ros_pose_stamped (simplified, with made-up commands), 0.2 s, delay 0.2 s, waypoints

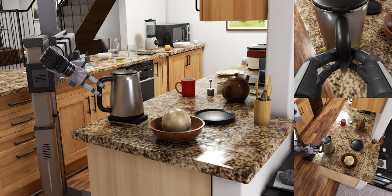R 220 -736 1080, 74 20 -64, 27 -96 0, 0, tips 18 -6 145, 18 6 145, -18 18 145, -18 -14 145. Camera 201 -2191 1405, 15 96 -25, 99 -16 -4
pose: {position: {x: 0.2199, y: -0.7356, z: 1.0798}, orientation: {x: -0.897, y: -0.123, z: -0.421, w: 0.056}}
gripper: {position: 0.0000}
thumb: {thumb_x: 0.0184, thumb_y: -0.0062, thumb_z: 0.1446}
index: {index_x: 0.0184, index_y: 0.0064, index_z: 0.1450}
middle: {middle_x: -0.0184, middle_y: 0.0178, middle_z: 0.1452}
ring: {ring_x: -0.0184, ring_y: -0.0136, ring_z: 0.1453}

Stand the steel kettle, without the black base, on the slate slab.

pose: {position: {x: 0.2194, y: -0.7354, z: 1.0833}, orientation: {x: -0.893, y: -0.121, z: -0.430, w: 0.058}}
gripper: {position: 0.0020}
thumb: {thumb_x: 0.0184, thumb_y: -0.0083, thumb_z: 0.1441}
index: {index_x: 0.0184, index_y: 0.0094, index_z: 0.1454}
middle: {middle_x: -0.0184, middle_y: 0.0206, middle_z: 0.1446}
ring: {ring_x: -0.0184, ring_y: -0.0164, ring_z: 0.1448}
